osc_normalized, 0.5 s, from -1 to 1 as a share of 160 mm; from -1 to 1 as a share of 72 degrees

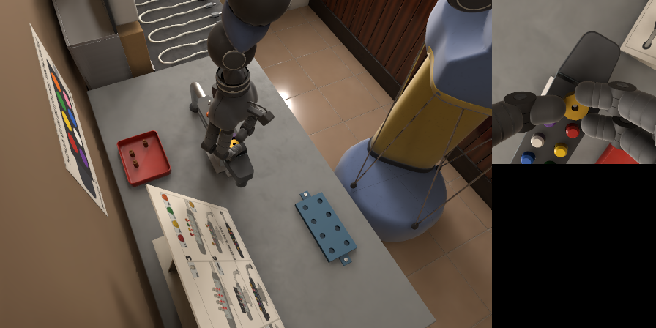R 609 -652 159, 3 6 -100, 94 -34 0, 10, tips 0 -19 159, 15 10 159, -15 18 161. Base. Camera 992 -527 769, -49 -12 -86, -34 94 6

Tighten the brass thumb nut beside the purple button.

[-0.003, 0.002, -0.003, 0.000, -0.006, 0.001, 0.84, 0.000, -0.052, 0.016, 0.000, 0.020, 0.012, 0.000, 0.087, 0.037, 0.000, 0.000, 0.000]
